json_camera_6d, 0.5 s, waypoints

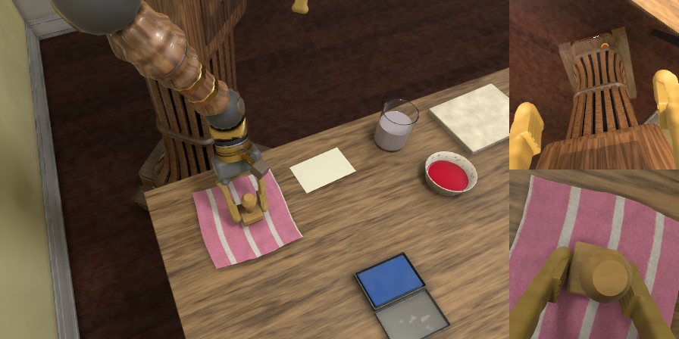R -12 76 762, 21 87 44, -93 32 -20, 41. L 107 -350 746, 3 57 82, -38 76 -52, 100. Camera 709, -3 -57 -82
{"right": {"position": [-0.012, 0.076, 0.762], "rotation": [0.316, 0.368, -0.874, -0.926, 0.320, -0.200], "gripper": 0.041}, "left": {"position": [0.107, -0.350, 0.746], "rotation": [0.923, 0.303, -0.238, -0.385, 0.765, -0.517], "gripper": 0.100}}

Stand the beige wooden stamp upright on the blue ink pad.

{"right": {"position": [0.159, 0.138, 0.693], "rotation": [0.316, 0.370, -0.873, -0.927, 0.318, -0.201], "gripper": 0.034}, "left": {"position": [0.108, -0.350, 0.746], "rotation": [0.923, 0.302, -0.239, -0.385, 0.764, -0.518], "gripper": 0.100}}
